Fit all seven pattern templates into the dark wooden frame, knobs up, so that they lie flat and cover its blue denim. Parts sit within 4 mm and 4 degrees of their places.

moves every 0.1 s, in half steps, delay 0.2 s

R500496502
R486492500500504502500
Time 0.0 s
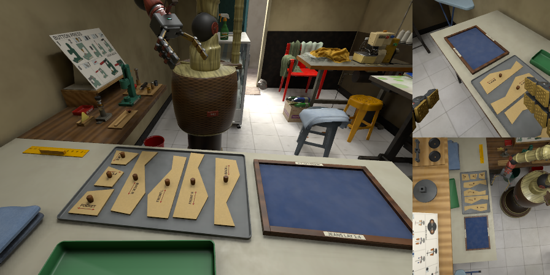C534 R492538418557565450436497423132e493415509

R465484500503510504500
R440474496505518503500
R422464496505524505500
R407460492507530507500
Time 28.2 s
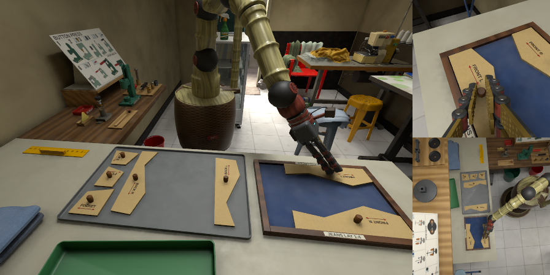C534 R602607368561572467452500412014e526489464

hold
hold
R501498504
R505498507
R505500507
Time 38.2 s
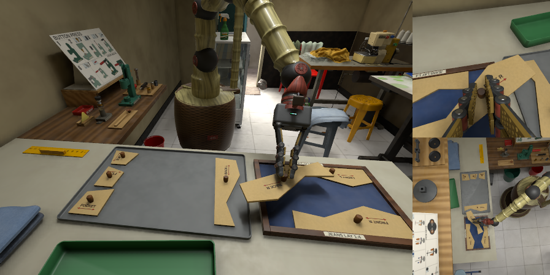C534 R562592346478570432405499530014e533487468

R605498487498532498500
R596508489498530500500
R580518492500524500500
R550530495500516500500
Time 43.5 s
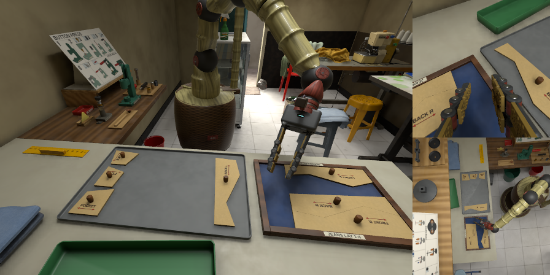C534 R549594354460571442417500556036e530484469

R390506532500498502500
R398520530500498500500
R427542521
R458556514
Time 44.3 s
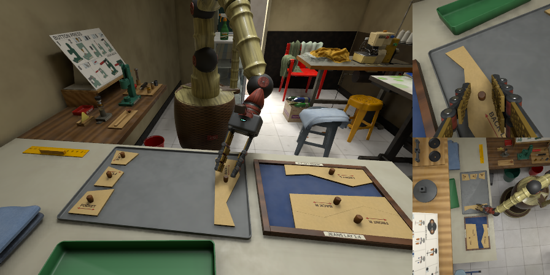C534 R519607362461571441416499554036e518485474

hold
hold
hold
hold
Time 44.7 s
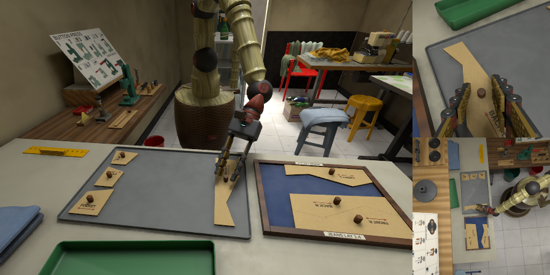C534 R519608363461571441416499554036e518485473

R498500500
R496502501500500500464
hold
hold
hold
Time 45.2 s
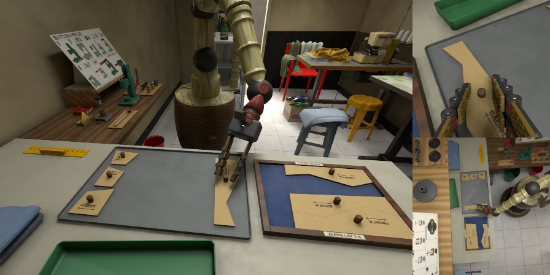C534 R519609363461571441416499554036e518486473

hold
hold
hold
hold
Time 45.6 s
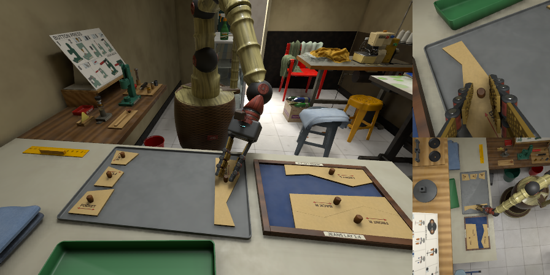C534 R519609363461571441416499554019e518486473

hold
hold
R498494502
R498478502
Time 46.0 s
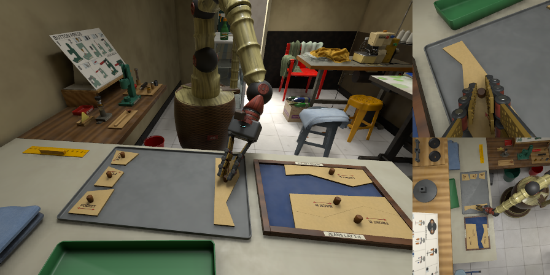C534 R519609363461571441416499554014e518486473

R498456500
R504430499500496500500
R514418500500490500500
R534430498500478500500
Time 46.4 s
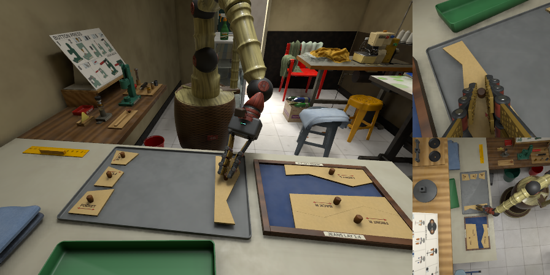C534 R519603362461571441416499554014e517482476

R552456497500468500500
R560482495500462500500
R564490495500460500500
R562496497500460498500
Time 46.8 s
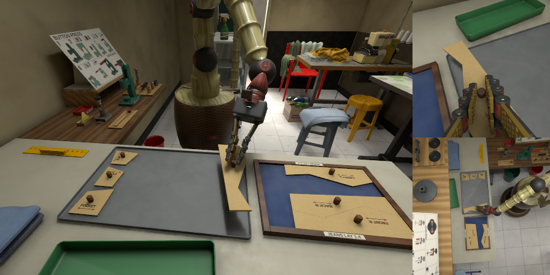C534 R529592361474571434407498536014e516476482

R562496497500460498500
R560496495500458498500
R562496495500458500500
R562496497500460500500
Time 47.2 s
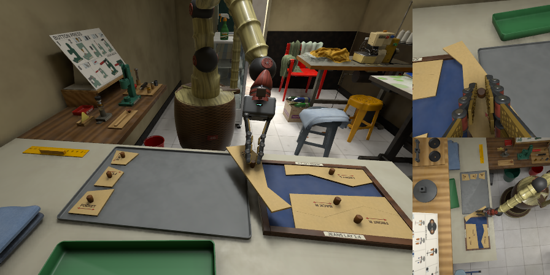C534 R542592360493571430400498508014e515476483

R562498497500460498500
R562496497500460498500
R562496497500460498500
R562496497500460498500
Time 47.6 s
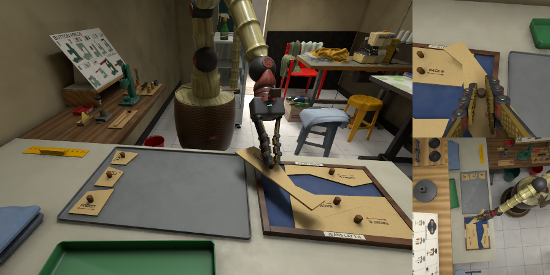C534 R553592359510571430401499484014e515476482

R560498497502458498500
R560496497500458500500
R560496495500460500500
R560498497500460500500
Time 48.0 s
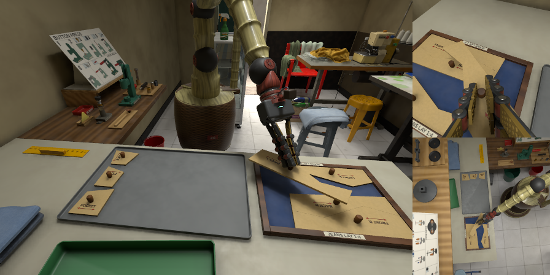C534 R568592358532571438411499454014e517475477

R560496497500460498500
R560496497500460498500
R560496497500460498500
R555506498500464500500
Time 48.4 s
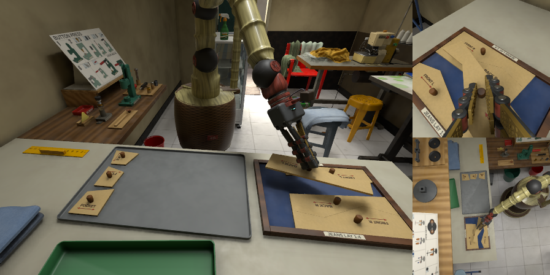C534 R580592357546571447425499434014e519476469

R547518500500468500500
R531530501500478498500
R516530499500488498500
R504518501
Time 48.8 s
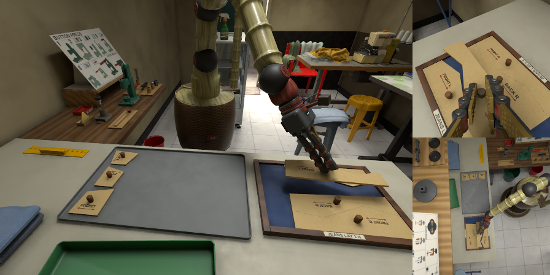C534 R591595356557572460443499418014e522481461

R498504502
hold
hold
hold
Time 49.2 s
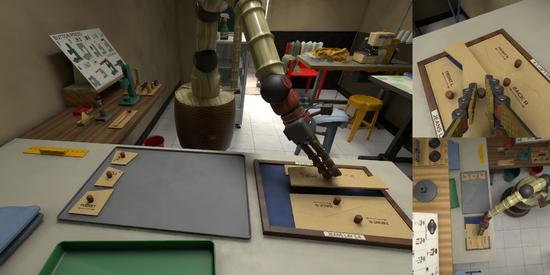C534 R592599356558572462446499416014e522483460

R498510500
R498522500
R498522502
R498510502
